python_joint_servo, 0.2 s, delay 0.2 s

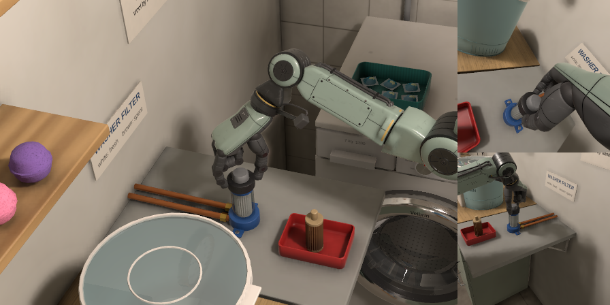R joints 11 22 85 27 -82 -46, 681 -13 127, -1 0 -100, 80 60 0, 33, tips 19 20 149, 19 92 150, 8 52 81, -13 48 73. Torso joints 837. Base. Camera 191 1058 1198, 33 -69 -65, -93 -37 -8
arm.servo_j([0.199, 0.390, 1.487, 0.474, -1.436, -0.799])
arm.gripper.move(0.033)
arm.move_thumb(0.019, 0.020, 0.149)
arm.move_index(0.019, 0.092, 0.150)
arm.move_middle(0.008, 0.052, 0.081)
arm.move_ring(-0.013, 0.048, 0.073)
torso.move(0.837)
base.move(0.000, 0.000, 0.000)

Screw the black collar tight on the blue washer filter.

arm.servo_j([0.093, 0.283, 1.647, 0.118, -1.299, -0.187])
arm.gripper.move(0.019)
arm.move_thumb(0.021, 0.035, 0.147)
arm.move_index(0.021, 0.075, 0.147)
arm.move_middle(0.008, 0.053, 0.077)
arm.move_ring(-0.013, 0.050, 0.068)
